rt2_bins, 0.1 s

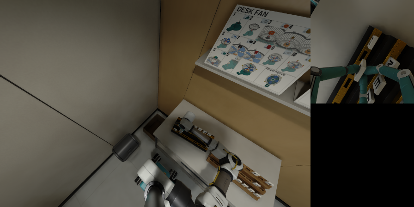R 474 88 106, 0 0 -100, 99 14 0, 3, tips 0 -11 198, 4 5 197, -4 5 197. Base. Camera 36 44 1127, 41 37 -83, 67 -74 0

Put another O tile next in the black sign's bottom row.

0 128 129 124 128 128 128 197 128 128 128 128 128 128 128 128 128 128 128 128
